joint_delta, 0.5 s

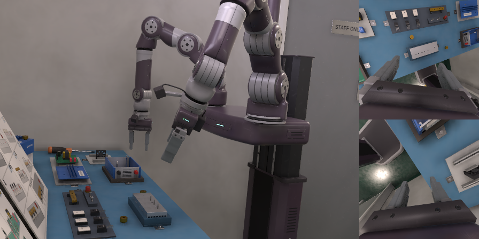R joints 36 38 18 124 21 0 57, 290 -356 73, 0 0 -100, 91 -40 0, 53. L joints 32 28 8 112 42 41 87, 419 300 216, 21 -38 -90, -47 -85 25, 94. Torso joints 809. Base. Camera 812 1242 431, -40 -91 -14, -92 39 7

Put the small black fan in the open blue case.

R499500500500500500500500 L500501500499499500501500 B514362648
